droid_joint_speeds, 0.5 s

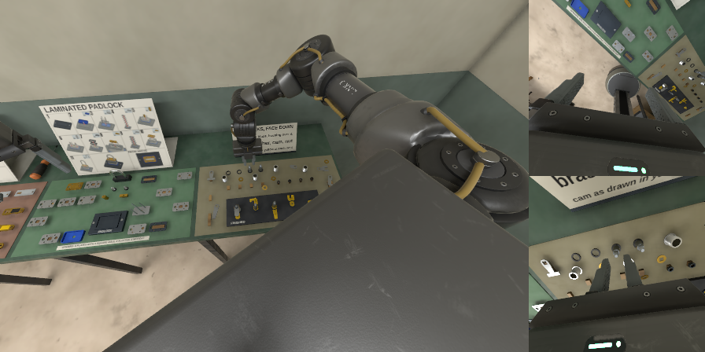R joints 83 28 -122 81 -55 0 -7, 547 -277 73, 0 0 -100, -49 -87 0, 25. L joints 124 25 -121 96 -72 29 158, 550 228 407, 0 0 -100, 0 -100 0, 110. Torso joints 917. Head -36 58. Camera 107 -40 745, 43 -31 -85, -58 -81 0

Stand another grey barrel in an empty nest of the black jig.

[-0.05, -0.03, -0.01, -0.08, 0.03, 0.01, -0.04, 0.78, 0.00, 0.00, 0.00, -0.01, 0.00, 0.00, -0.01, 0.00, -0.001, 0.00, 0.00]
